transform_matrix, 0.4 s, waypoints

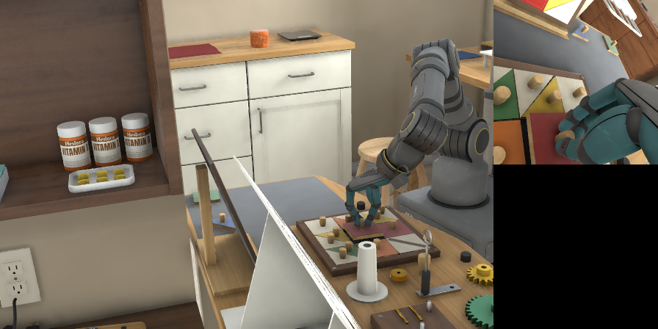R 483 186 47, -1 -1 -100, 48 -88 1, 5, tips 13 30 104, 20 47 106, 5 48 105. Base. Camera 1101 1042 568, -38 -85 -35, -90 43 -7
matrix: 0.877 0.480 -0.009 0.483 0.480 -0.877 -0.015 0.186 -0.015 0.009 -1.000 0.047; gripper: 0.005; thumb: 0.013 0.030 0.104; index: 0.020 0.047 0.106; middle: 0.005 0.048 0.105
base: 0.000 0.000 0.000

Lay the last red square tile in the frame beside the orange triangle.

matrix: 0.859 0.512 -0.026 0.482 0.511 -0.859 -0.034 0.187 -0.040 0.016 -0.999 0.037; gripper: 0.000; thumb: 0.014 0.039 0.101; index: 0.019 0.043 0.104; middle: 0.006 0.043 0.104
